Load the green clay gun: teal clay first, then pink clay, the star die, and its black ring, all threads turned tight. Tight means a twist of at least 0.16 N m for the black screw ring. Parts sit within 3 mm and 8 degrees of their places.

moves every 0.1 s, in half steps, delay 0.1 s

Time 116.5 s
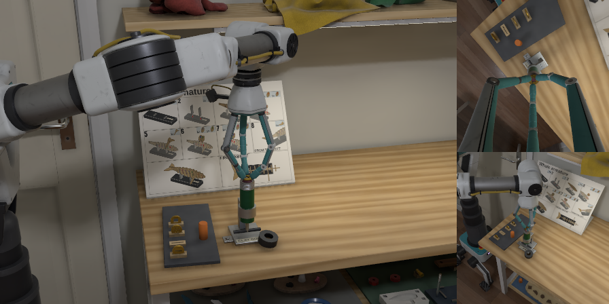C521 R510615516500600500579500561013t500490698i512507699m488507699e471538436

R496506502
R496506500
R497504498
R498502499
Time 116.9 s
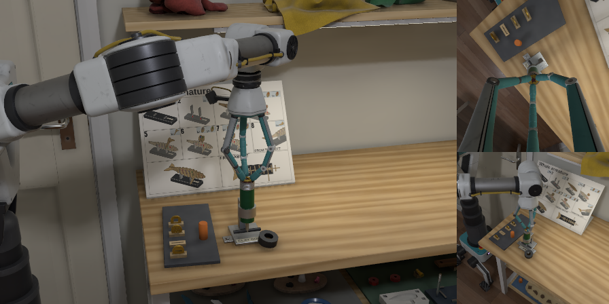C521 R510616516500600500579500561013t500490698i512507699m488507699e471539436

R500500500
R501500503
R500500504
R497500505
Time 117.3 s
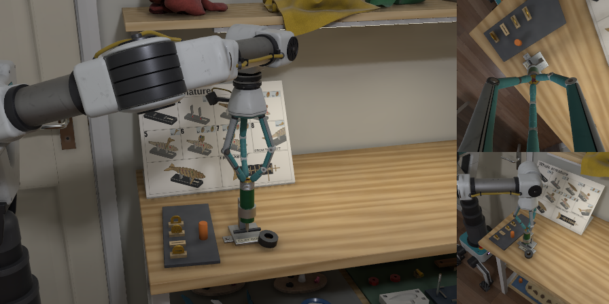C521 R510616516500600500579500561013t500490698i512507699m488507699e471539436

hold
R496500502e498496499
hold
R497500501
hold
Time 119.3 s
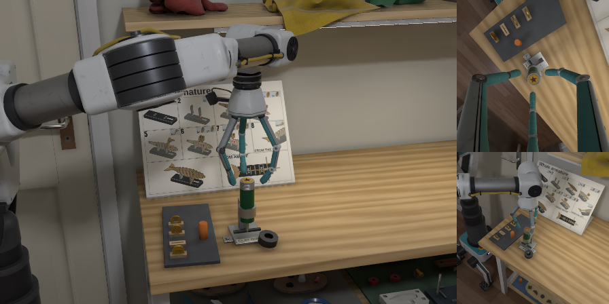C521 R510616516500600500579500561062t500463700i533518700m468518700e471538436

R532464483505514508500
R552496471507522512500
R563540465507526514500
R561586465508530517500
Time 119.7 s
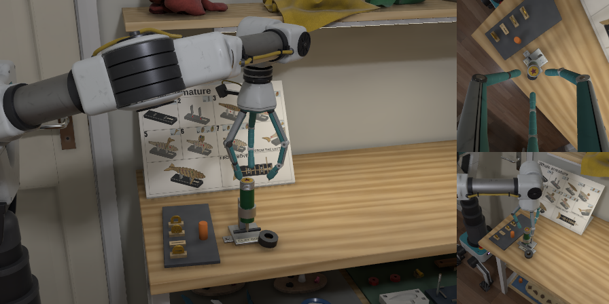C521 R515613513496600503583502555062t500463700i533518700m468518700e471538436

R553610470508532517500
R540622478507532519500e518580505
R529620485506530516500
R515600491505524515500
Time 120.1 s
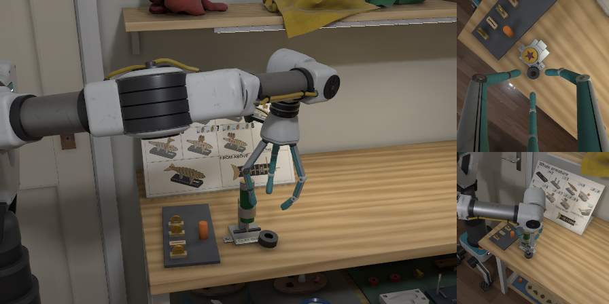C521 R523627509488599508590508543062t500463700i533518700m468518700e473549436

R507574497503518509500
R500542500
hold
R496506502500502500500
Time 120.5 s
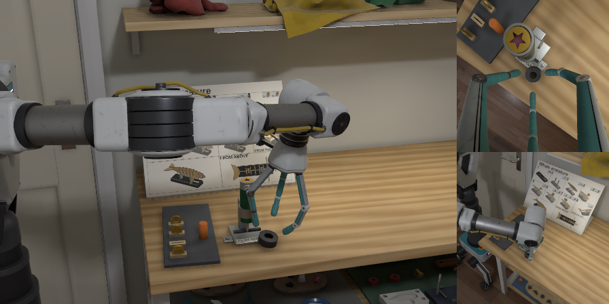C521 R524640508482598511593513533062t500463700i533518700m468518700e475557437

hold
hold
hold
R496506502
R494518506
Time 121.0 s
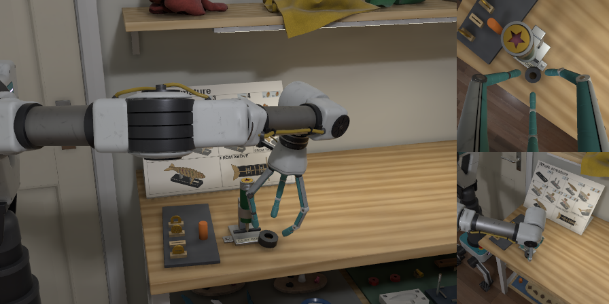C521 R524641508482598512594513532062t500463700i533518700m468518700e475558437

R491534506
R488546507
R488546507
R490538505
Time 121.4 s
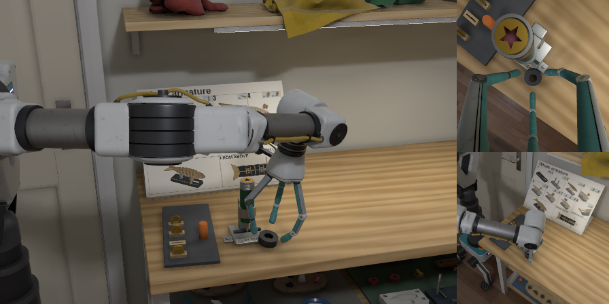C521 R523647509482598512594514532062t500463700i533518700m468518700e475560437

R492524505
hold
hold
hold
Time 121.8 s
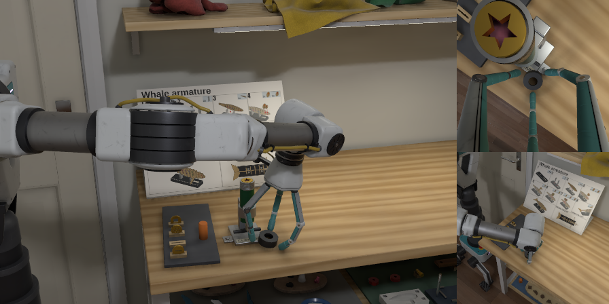C521 R523651509482598512594514532062t500463700i533518700m468518700e475563437

hold
Rt500503500i497499500m503499500
Rt500506500i495498500m505498500
Ri495498500m505498500
Rt500506500i495497500m504497500
Rt500506500i495497500m504497500
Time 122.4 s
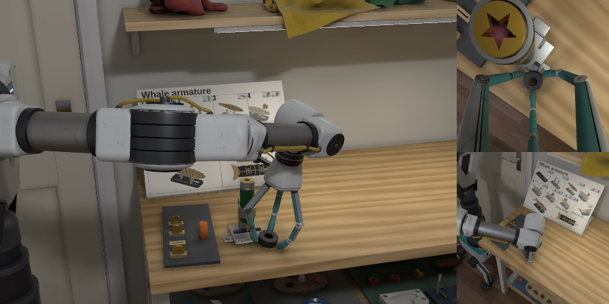C521 R523651510482598512594513532052t500468700i528516700m472517700e475563437

Rt500506500i495497500m504497500
Rt500506500i495497500m505497500
Rt500501500i499499500m505497500
Rt500506498i492495498m507496498
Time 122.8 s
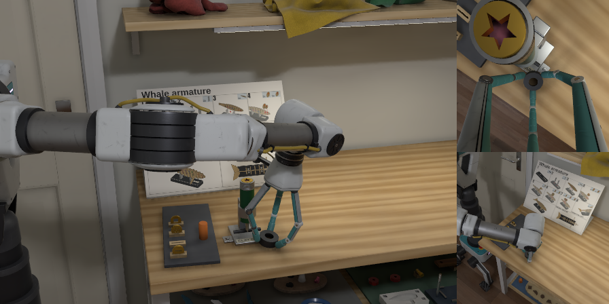C521 R523651510482598512594513532041t500474700i524514700m476514700e475563437

Rt500517495i479488493m520489493
Rt500521493i473485490m525486491
hold
R496496502m524485491
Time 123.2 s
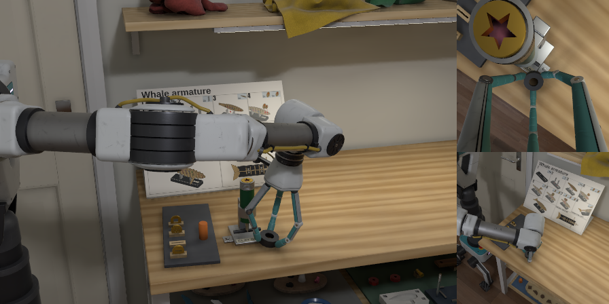C521 R523651510482598512594513532038t500477699i523514700m478514700e475563437

R497492501i474484490
R499482502i473484489m525484490
R498460499499496497500
R499432497499490494500t500520494i472483489m526483489
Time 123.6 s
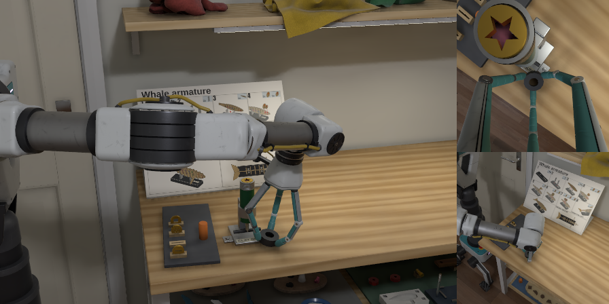C521 R523650510482598512594513532038t500477699i522514699m478514699e475562437

R501404498498482489500m527483489e495446497
R504384498496476488500t500521494i471483489m528483489e491436499
R503374502495472485500t500522493i471483488m529483488e491428503
R500370507495470485500i470482488
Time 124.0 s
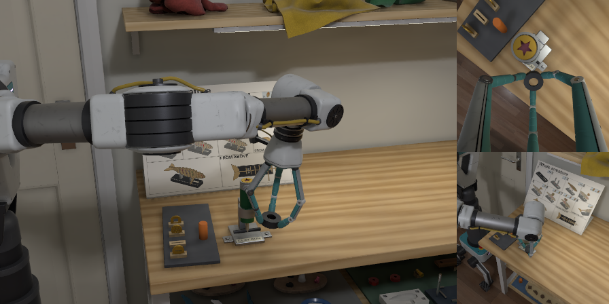C521 R524636509486599509591509541038t500477699i522513699m478513699e474556436

R486372515495468485500m529482488
R469378523494466484500
R441406533491466485500t500523492i469482487m530482487
R422436540491466485500
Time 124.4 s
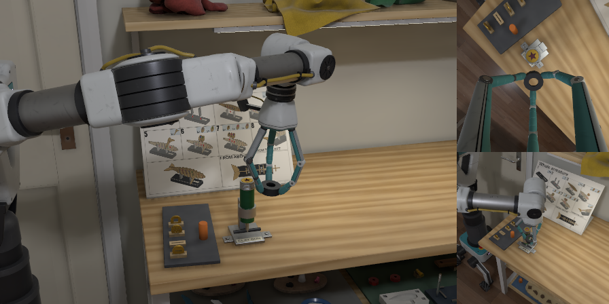C521 R522618510493600505583503555037t500477699i522513699m478513699e472545436

R423468538493472488500t500524492i467481486m532481486
R439486532494478491500e492474502
R461496520e496488500
R479498510498492499500e497492501
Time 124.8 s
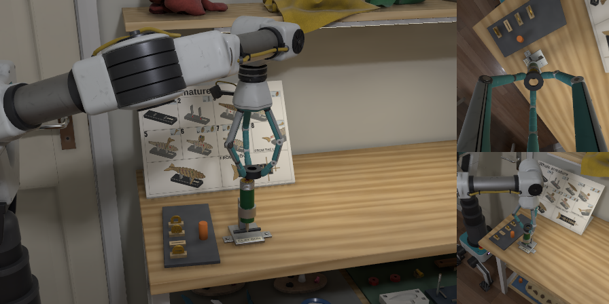C521 R512612516500600500574500567037t500477698i522514699m478513699e471538436

R490500505e499502494
hold
hold
hold
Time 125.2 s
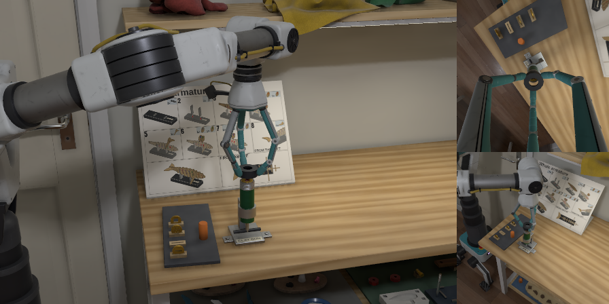C521 R510612516500600500573500569037t500477698i522514699m478513699e470537437

R496506502
R494514501
R494520501501500498500
R496520502
R497516501
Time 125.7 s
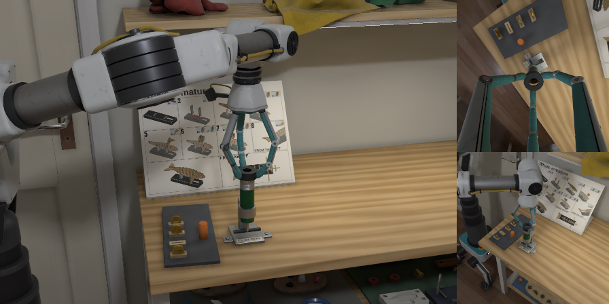C521 R510614516500600500573500569037t500477698i522514699m478513699e470538436

R497512501
R497510501
R498508503500508500500
R498504503500546500500
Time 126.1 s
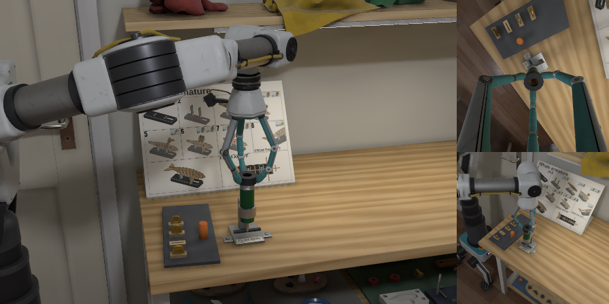C521 R510617516500600501573499569037t500477698i522514699m478513699e471539436

R497502505498590499500t500525492i466480485m533480485
R497502505498628499500i465480485m534479485e496482507
R497502505498646499500
R497502505500654500500
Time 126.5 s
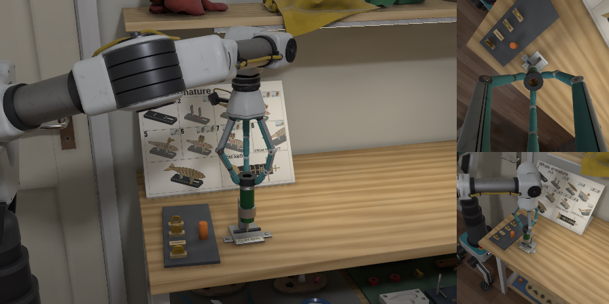C521 R510617516501600501588499548037t500477698i522513699m478513699e471538436

R497502505500656500500e495478508
R498502503500658500500
R500502504500658500500
R500502504500658500500e493476510
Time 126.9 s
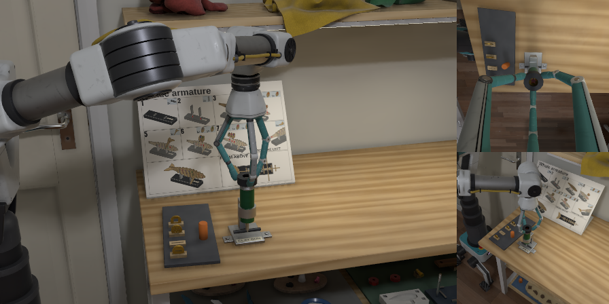C521 R510617517501600500596499471037t500477698i522513699m478513699e470534438

R500502504500658500500
R500502504500658500500
R501502503500658500500e492476512
R499502502500656500500
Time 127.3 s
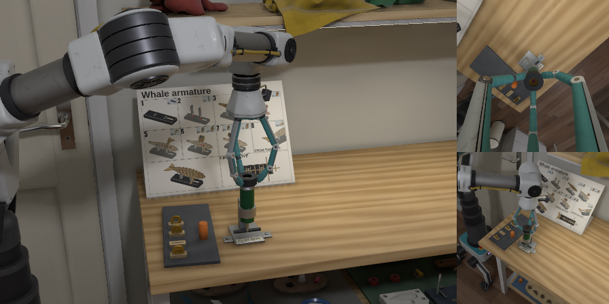C521 R510617517500600500534499406037t500477698i522513699m478514699e469530440

R499502502500656500500e490472512
R499502502500658500500e494484506
R499502502500658500500
R499502502500658500500e498498499
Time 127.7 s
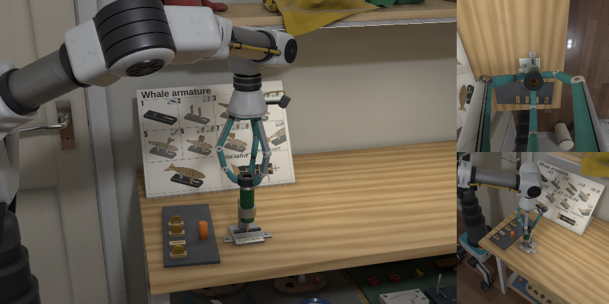C521 R511617517500600500455500411037t500477698i523513699m478514699e467526442

R498502499500658500500e502508494
R497502501500658500500i464481485m533478485
R497502501500658500500e503510492
R497502501500658500500
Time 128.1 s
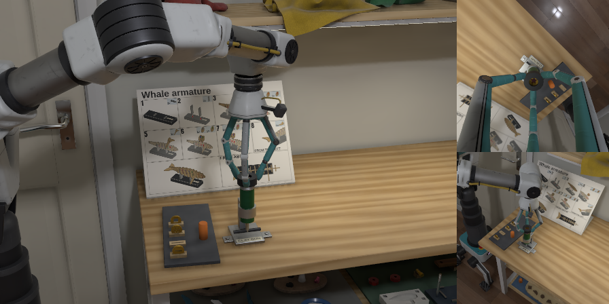C521 R511617517500600500404500473037t500477698i523513699m478514699e467525442

R496502500500656500500e503508492
R496502500500656500500e502506494
R494502501500658500500
R494502501500658500500e502506494
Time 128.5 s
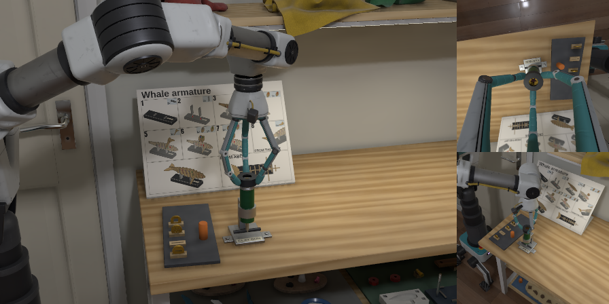C521 R511617516500600501415499552037t500477699i522513699m478513699e466525441

R494502501500658500500
R494502501500658500500
R496502502499650502500
R496502502499612502500
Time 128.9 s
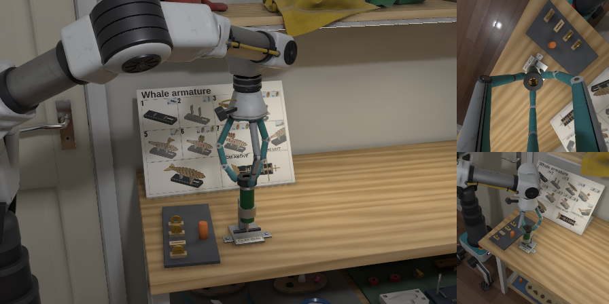C521 R511617516500600501470499595037t500476699i522513699m478513699e466524441

hold
R496502502500530500500
hold
hold
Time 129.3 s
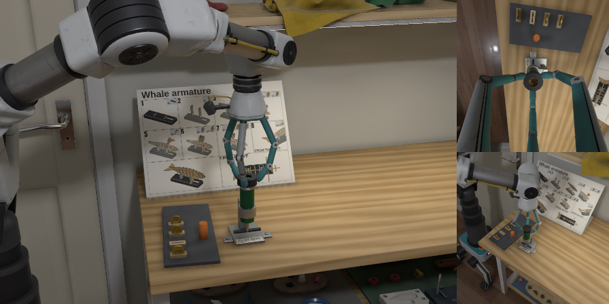C521 R510618516500600501526499597037t500476699i522513699m478513699e465522442

hold
Rt500519495i473485490m526484490
R496502502498498499500t500506498i490495497m509494497
R496502502498492499500t500499500i501500500m499500500
R496502502498480499500t500499500i501501500m499501500
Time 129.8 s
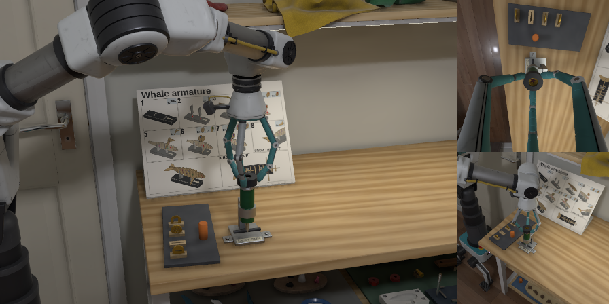C521 R510618516500600501529499596038t500476699i522513699m477513699e465522442

R497502501499444502500t500499500i501501500m499501500
R497500501499406502500t500498500i502501500m499501500
R499498502500374500500t500495500i505502500m496503500
R499498502500360500500t500494500
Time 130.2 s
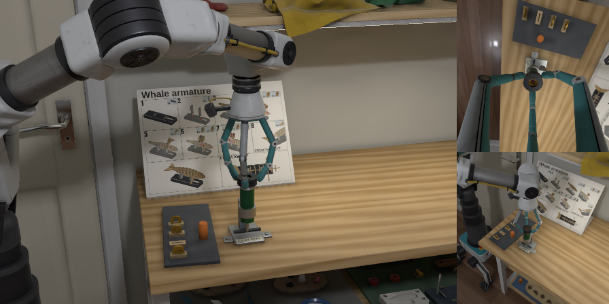C521 R510618516500600500507500600044t500473699i524515699m474514699e466523441

R499498502500354500500e511532486
R497498501500352500500
R499498502500352500500
R496498502500352500500
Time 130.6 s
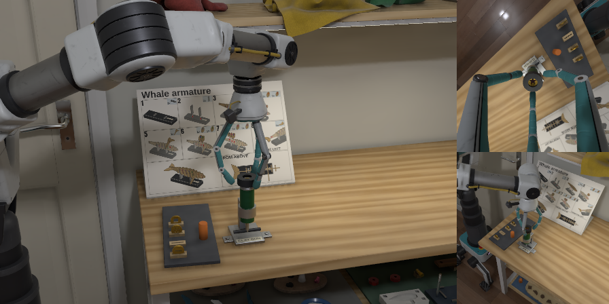C521 R510618516500600500437499578054t500467699i528517699m471517699e468528439

R498498503500352500500t500500501
R496498502500352500500e510530492
R498498503500352500500
R497498501500352500500
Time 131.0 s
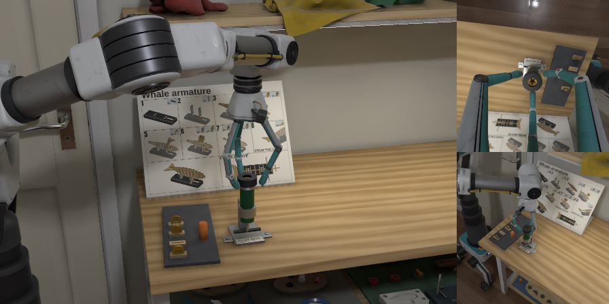C521 R510618516499600500401499511054t500467700i529517699m471517699e469533438

R497498501500352500500e505522492
R497498501500352500500
R496498502500352500500
R498498503500352500500
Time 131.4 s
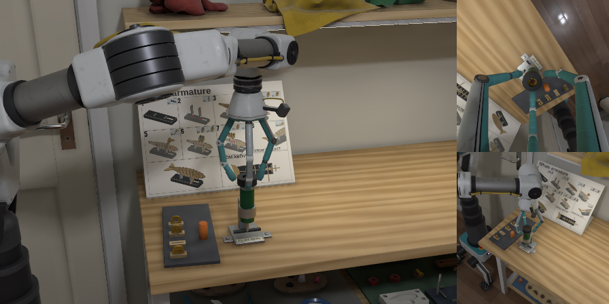C521 R510618516499600500416499446054t500467700i529517699m471517699e470536437

R498498503500350500500e507522497
R499500502500350500500
R499498502500350500500
R496498502502352501500
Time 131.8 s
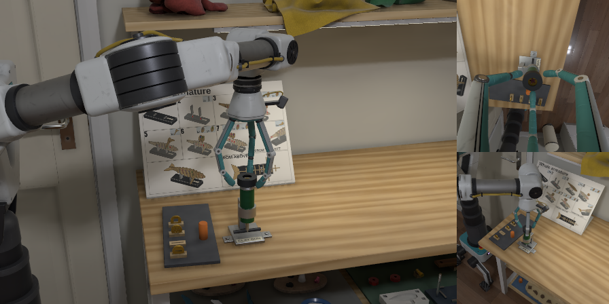C521 R511618516500600499489499401054t500467700i529517699m471517699e471539437

R497498501500352500500e504522493
R497498501500352500500
R497498501500352500500
R496498502500358500500e503518495
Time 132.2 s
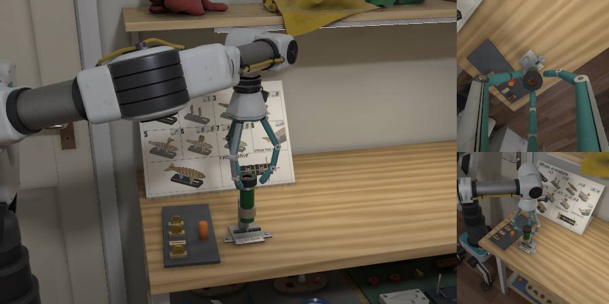C521 R510618516500600500562500422054t500467700i529517699m471517699e472542436

R499498502500396500500
R496498502500438500500
hold
hold
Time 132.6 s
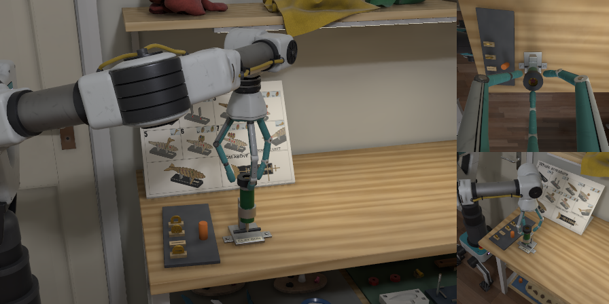C521 R510618516501600500596499472054t500467700i529517699m471517699e472544436

R499498502
hold
hold
Rt500503500i498499500m502499500
Rt500506500i496498500m504498500
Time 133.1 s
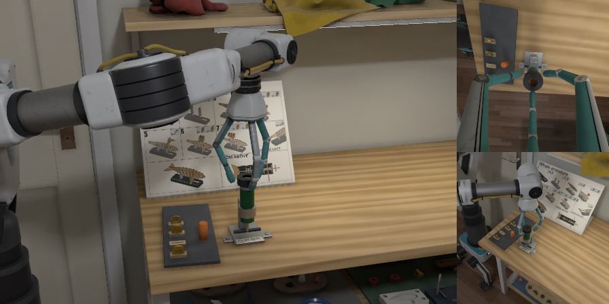C521 R511618516500600500597500476054t500467700i529517699m471517699e472545436

R496498502500502500500t500506500m504498500
R496498502500506500500t500506500i496497500m504498500
R497498501500514500500t500501499i496497500m504498500
R499498502500530500500i500499500m504498500
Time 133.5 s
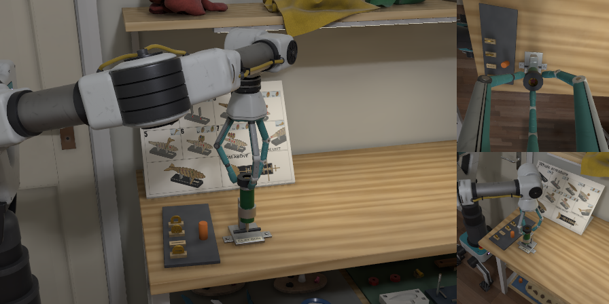C521 R510618516500600500597500475043t500473700i525515699m475514699e472545436

R499498502500568500500m504498500
R497498501500606500500t500506499i493497498m505497498e498488503
R496498502500634500500t500517496i479489494m517489494
R496498502498648499500t500526492i468482488m528481488
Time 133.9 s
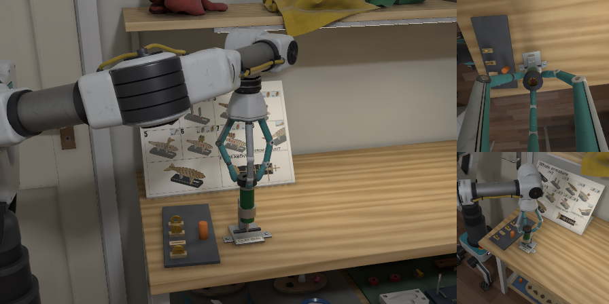C521 R511618516500600500586500450041t500473699i524513699m478514699e472544436

R499496502498652499500t500528490i466480485m532479486
R497496501498656499500i466481486m531479486e495480504
R497496501500656500500t500527491
R497496501500658500500i467480486
